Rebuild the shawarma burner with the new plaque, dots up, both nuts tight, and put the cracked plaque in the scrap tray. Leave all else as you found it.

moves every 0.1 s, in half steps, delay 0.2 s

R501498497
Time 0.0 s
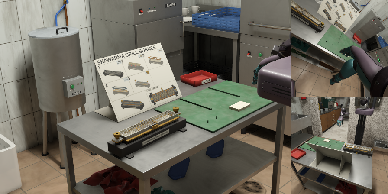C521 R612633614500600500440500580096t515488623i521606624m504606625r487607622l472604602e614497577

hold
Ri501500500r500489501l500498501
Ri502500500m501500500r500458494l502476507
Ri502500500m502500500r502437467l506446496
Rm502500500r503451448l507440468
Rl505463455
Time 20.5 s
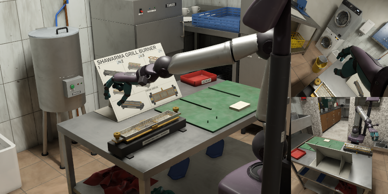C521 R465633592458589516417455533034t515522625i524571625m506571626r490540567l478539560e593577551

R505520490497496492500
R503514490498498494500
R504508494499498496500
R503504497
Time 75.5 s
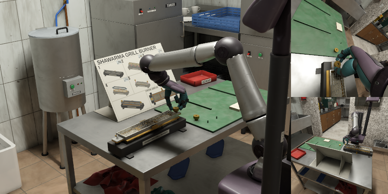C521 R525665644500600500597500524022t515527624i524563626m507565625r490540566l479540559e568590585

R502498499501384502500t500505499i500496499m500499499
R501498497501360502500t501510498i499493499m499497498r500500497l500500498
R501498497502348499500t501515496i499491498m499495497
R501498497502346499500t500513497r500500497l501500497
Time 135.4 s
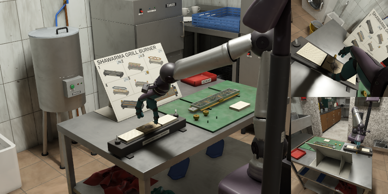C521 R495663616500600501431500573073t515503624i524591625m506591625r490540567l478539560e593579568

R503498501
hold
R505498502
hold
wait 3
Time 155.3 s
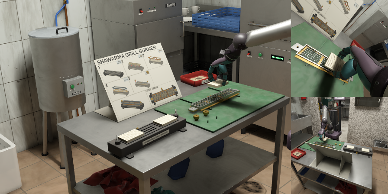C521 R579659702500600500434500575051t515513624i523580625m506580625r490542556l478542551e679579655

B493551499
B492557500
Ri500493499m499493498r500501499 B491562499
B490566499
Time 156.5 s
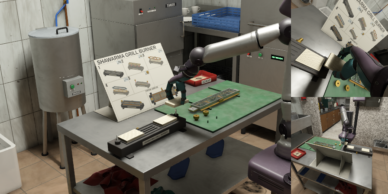C521 R524659647500600500434500575051t515513624i524580625m506580625r490543556l478542551e626579601

B492559500
B492553500
B493546500
B494539499
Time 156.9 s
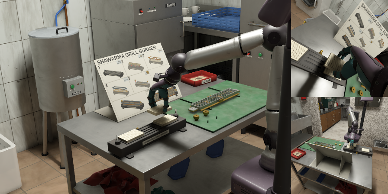C521 R505659629500600500434500575051t515513624i524580625m506580625r490543556l478542551e607579582

B496532499
B497524500
B498516500
hold
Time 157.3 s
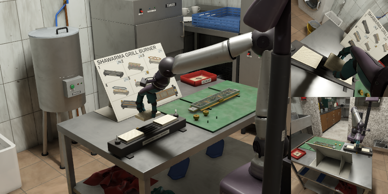C521 R494659618500600500434500575051t515513624i524580625m506580625r490543556l478542551e594579570

hold
hold
hold
hold
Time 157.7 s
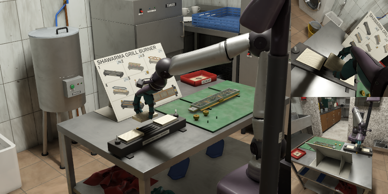C521 R492659617500600500434500575051t515513624i524580625m506580625r490543556l478542551e591579567

hold
hold
R517514505500498500500
R528532507500496500500
R531546508
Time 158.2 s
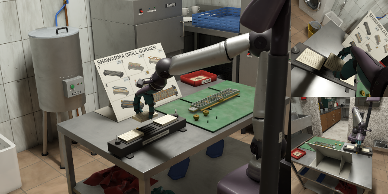C521 R492659617500600500434500575051t515513624i524580625m506580625r490543556l478542551e591579568

R523550504500496500500
R513538502
hold
hold
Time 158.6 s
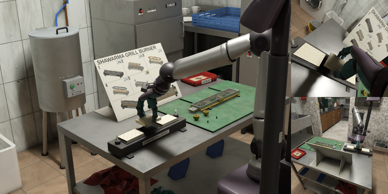C521 R496665618500600500433500574051t515513624i524580625m506580625r490543556l478542551e592579567

Rt500515498i500493500m500493499
hold
hold
hold
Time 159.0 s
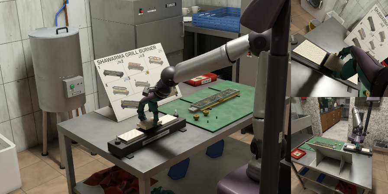C521 R496667618500600500432500574051t515514624i524580625m506580625r490543556l478542551e592579568

R501500497500498500500
R498500494
R495502491501496502500
R495504491
R498508494
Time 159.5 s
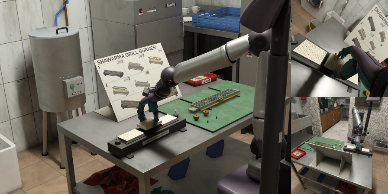C521 R496668617500600500432500573051t514514624i524580625m506580625r490543556l478542551e592579568

R501510497
R502512499
R502512499
R502512499
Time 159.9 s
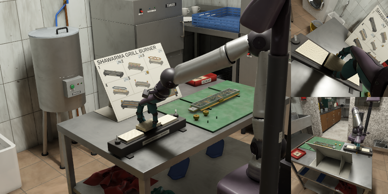C521 R495669616500600500431500573051t514514624i524580625m506580625r490543556l478542551e591580569

R502510499
R502510499
R502510499
R502512499
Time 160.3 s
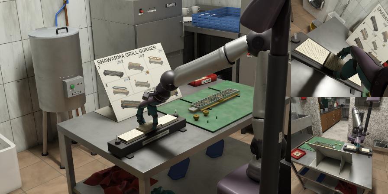C521 R495671616500600500431500572051t514514624i524580625m506580625r490543556l478542551e590580570

hold
R502498499
hold
hold
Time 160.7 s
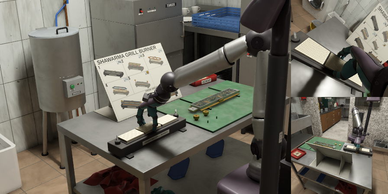C521 R495672617499600500431499573051t514513624i524579625m506579625r490543556l478542551e590580570

Rt502516498
hold
hold
Rt501514498m500494499
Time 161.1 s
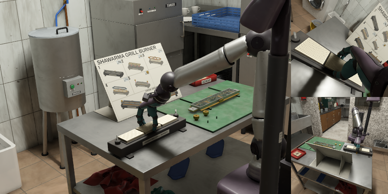C521 R495672617500600500431500573051t515513624i524580625m506580625r490543556l478542551e590580570

Rt500506500i500497500m500497500
Rt500499500i500501500m500501500
Rt500497500i500503500m500503500
Rt500496500i500505500m500505500
Rt500495500i500506500m500506500r500499502l500499501
Rm500504500r500498506l501498505
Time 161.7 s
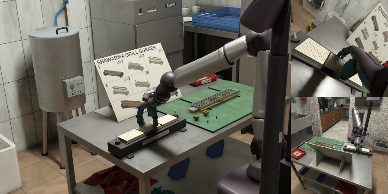C521 R495672617500600500431500573056t515511624i524582626m506582625r490543556l478542551e590580570

Rt500498500r500499505l500499503
Ri499500500r500499503l501499505
Rr500498504l500499504
hold
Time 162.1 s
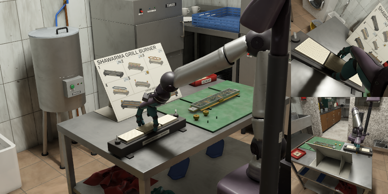C521 R495672617500600500431500572065t515507624i524587626m506587625r490541561l478540555e590580570

hold
R504466501t500492500i500508500m500509500r500500502l501500501
R508434505t500489500i500511500m500511500r500501501l501500501
R525402521m500509500r500501501
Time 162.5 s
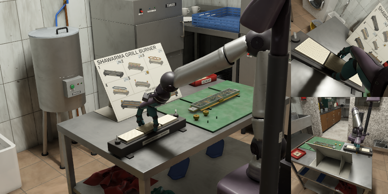C521 R495672617500600500431500572066t515506624i523587626m506587625r490539564l478539559e590580570

R545396541
R570416568
R588444589
R601472602500502500500
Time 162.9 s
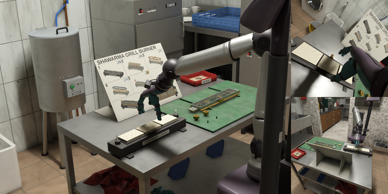C521 R499659620500600500431500573087t515495624i523597626m506598625r490540566l479539559e594579564

R607486608
R608494610e526504518
R611498611
R611500611
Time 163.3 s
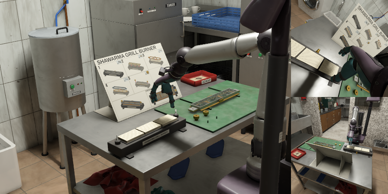C521 R513654636500600500432500573087t515495624i523597626m506598625r490540566l479539559e598578560

R611500611500502500500
R611498611
R611500611
R611500611
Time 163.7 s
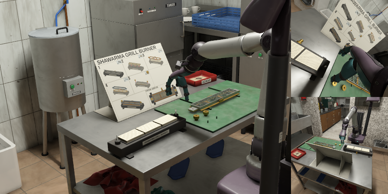C521 R530654653499600500432500573087t515495624i523597626m506598625r490540566l479539559e602579566

R611500611500502500500e553530570
R611500611e554534572
R611500611e552540573
R610500609502502499500e547544572
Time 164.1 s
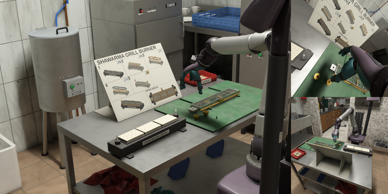C521 R546654670499600500433500574087t515495624i523597626m506598625r490540566l479539559e609582576

R608502610e546548573
R607508608502502499500e543554576
R604522605500504500500e539558577
R587554588
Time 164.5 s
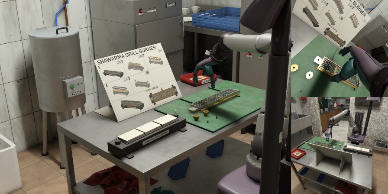C521 R563654687499600500433500574087t515495624i523597626m506598625r490540566l479539559e617589587

R567582567
R543594542
R523586522
R509558507
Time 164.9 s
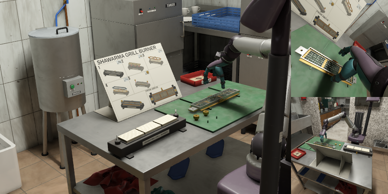C521 R576662701499600499434500575087t515495624i523597626m506598625r490540566l479539559e623598598

hold
hold
hold
hold
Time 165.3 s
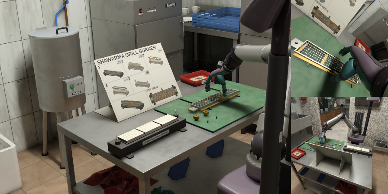C521 R578671703499600500434500575087t515495624i523597626m506598625r490540566l479539559e625602602

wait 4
R499498496
hold
hold
R499498496
hold
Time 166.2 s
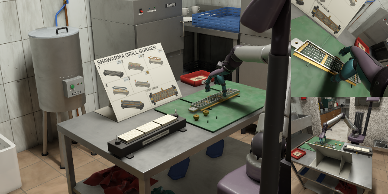C521 R578672703500600500434500575087t515495624i523597626m506598625r490540566l479539559e625602602

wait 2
R498516501
R495532504500498500500
R494546502
R496546501
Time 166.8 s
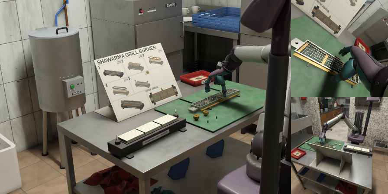C521 R578673703500600500434500575087t515495624i523597626m506598625r490540566l479539559e625602602

R497532499502498499500
R499518498
hold
Rt500506500i500495500m500494500
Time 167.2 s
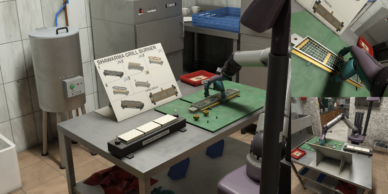C521 R577679703500600500433500575087t515495624i523597626m506598625r490540566l479539559e626604604

Rt500513500i500489500m500488500
Rt500512500i500489500m500488500
Rt500511500i500490500m500488500
Rt500507500i500498500m500497499
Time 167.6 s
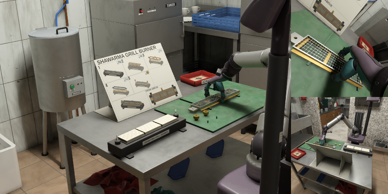C521 R577680704500600500433500574071t515503624i523590626m506590626r490540566l479539559e626604605

Rt501524499i499491500m500490498r500501498l500500498
Rt502539494i499484499m500483496r500500497
Rt503542492i499481499m500480496r500500497l501500497
Rt503543492i499479499m500478496r500500497
Rr500500497l501501498
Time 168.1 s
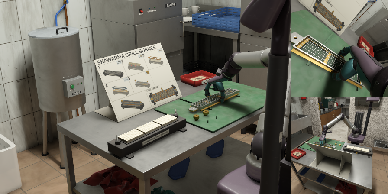C521 R577680703500600500433500574068t515506624i523589625m506589625r490540563l479539558e626604605

Rt503542491m499478496r500500497l500500498
Ri498479498r500500497l500500498
hold
Rr500501498l500501498
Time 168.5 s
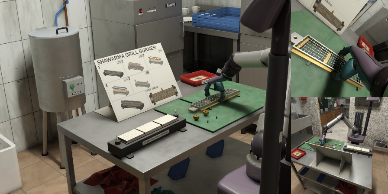C521 R577680703500600500433500574068t515506625i524588626m506588625r490540560l479540555e626604605

hold
R499492498
R499466498r500501498l500501498
R499432496
R495392493
R485368482r499502499
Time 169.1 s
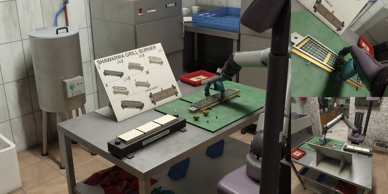C521 R577679703500600500433500574068t515506624i523588626m506588625r490541557l478541551e626604604

R461378457
R436402430e473446442
R415440407
R405466396
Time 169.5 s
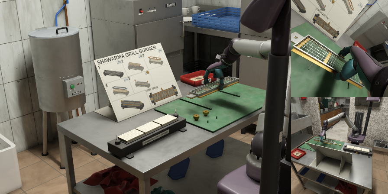C521 R574661700500600500433500574068t515506624i523588625m506588625r490543555l478541551e623599600

R400484389
R398492388500498500500
R399494386
R400496388
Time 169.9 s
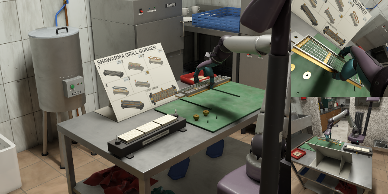C521 R559656685500600500433500574068t515506624i523588625m506588625r490543555l478541551e618590589

R399496386
R398496388
R400494388
R400494388
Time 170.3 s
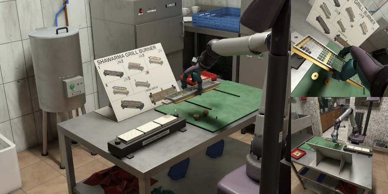C521 R544656668500600500433500574068t515506624i523588625m506588625r490543555l478541551e610583577

R400494388498498501500
R400496388
R398494390
R400494389
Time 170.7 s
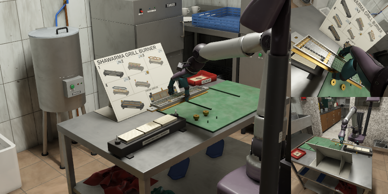C521 R528656651500600500432500574068t515506624i523588625m506588625r490543555l478541551e602579567

R400494388
R400496389t502542491i499479498
R403500391500498500500
R408510399
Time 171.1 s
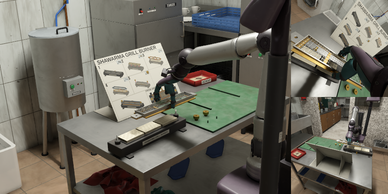C521 R512656634500600500432500573068t515506624i523588625m506588625r490543555l478541551e598578561

R425522417e481504528
R447532441
R471526466
R488516483
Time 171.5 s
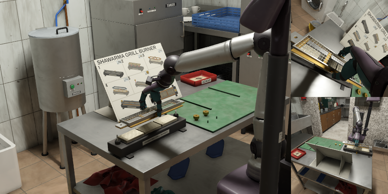C521 R498659619500600500431501573068t515506624i523588625m506588625r490543555l478541551e594578562

R497502492501500502500
hold
hold
hold
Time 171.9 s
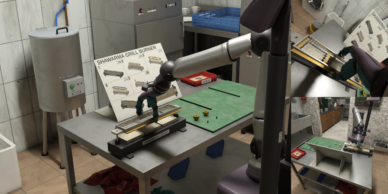C521 R495662616500600500431500573068t515506624i523588625m506588625r490543555l478541551e593579565

hold
hold
hold
R505494502
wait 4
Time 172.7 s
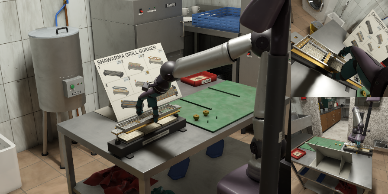C521 R495662616500600500431500573068t515506624i523588625m506588625r490543555l478541551e593579565

R502498499
R502500499
R502504499
R502504499
R502504499
R500502500
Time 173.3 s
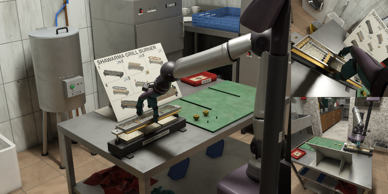C521 R495663616500600500431500573068t515506624i523588625m506588625r490543555l478541551e593579565

hold
hold
R501496497
R503496497
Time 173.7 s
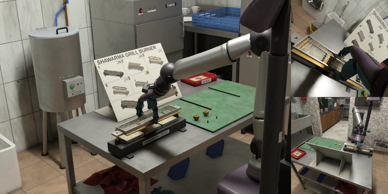C521 R495664616500600500431500573068t515506624i523588625m506588625r490543555l478541551e592579566

R506496498
R506496500
hold
R503496503
